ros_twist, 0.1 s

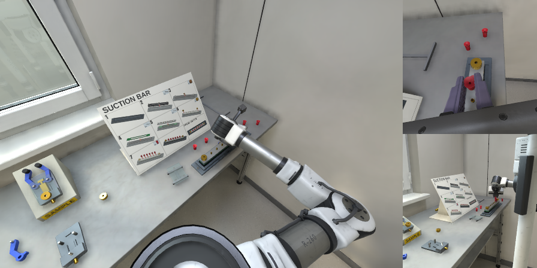R 749 -254 93, 59 -49 -64, -64 -77 0, 16. Base. Head -9 46. Camera 250 -13 599, 69 -11 -72, -16 -99 0

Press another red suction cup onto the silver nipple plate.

twist: {linear: {x: -0.012, y: 0.012, z: -0.026}, angular: {x: 0.00, y: 0.00, z: 0.00}}
gripper: {position: 0.000}
cmd_vel: {linear: {x: 0.000, y: 0.000}, angular: {z: 0.00}}
head: {pan: 0.00, tilt: 0.00}
